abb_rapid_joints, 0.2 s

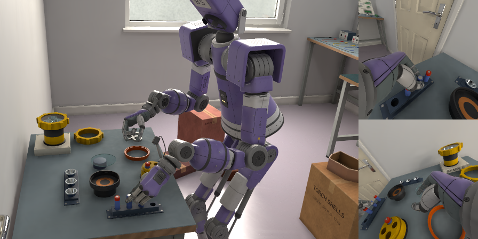R joints 8 18 -18 130 12 -48 68, 421 -43 109, 30 76 -57, 93 -37 0, 15, tips 15 25 124, 16 68 125, 6 43 74, -10 40 66. L joints 21 14 1 110 -2 -58 76, 536 263 61, 55 -38 -74, -56 -83 0, 6, tips 15 -31 125, 16 -60 126, 7 -43 74, -10 -40 66. Torso joints 465. Base. Camera 880 1245 794, -42 -82 -40, -90 43 6
T_ROB_R: MoveAbsJ [8.3,18.2,-17.8,129.8,12.3,-47.8,68.2], vmax, fine, tool0;
T_ROB_R: g_MoveTo 15.2;
T_ROB_R: Set_thumb [15.5,25.4,124.3];
T_ROB_R: Set_index [15.6,67.9,125.4];
T_ROB_R: Set_middle [6.3,43.4,74.1];
T_ROB_R: Set_ring [-9.8,40.2,66.1];
T_ROB_L: MoveAbsJ [21.1,13.6,1.4,110.0,-2.3,-57.8,76.2], vmax, fine, tool0;
T_ROB_L: g_MoveTo 6.2;
T_ROB_L: Set_thumb [15.1,-30.5,124.5];
T_ROB_L: Set_index [15.9,-60.0,126.4];
T_ROB_L: Set_middle [6.6,-43.4,73.9];
T_ROB_L: Set_ring [-10.1,-39.9,66.2];
Set_torso [465.2];
Set_base [0.0,0.0,0.0];

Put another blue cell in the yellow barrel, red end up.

T_ROB_R: g_MoveTo 15.1;
T_ROB_R: Set_thumb [15.4,25.7,124.3];
T_ROB_R: Set_index [15.5,68.2,125.4];
T_ROB_R: Set_middle [6.2,43.4,74.1];
T_ROB_R: Set_ring [-9.8,40.2,65.4];
T_ROB_L: g_MoveTo 0.0;
T_ROB_L: Set_thumb [15.6,-36.9,122.5];
T_ROB_L: Set_index [16.3,-52.5,123.3];
T_ROB_L: Set_middle [6.6,-43.4,72.4];
T_ROB_L: Set_ring [-10.1,-39.9,64.2];
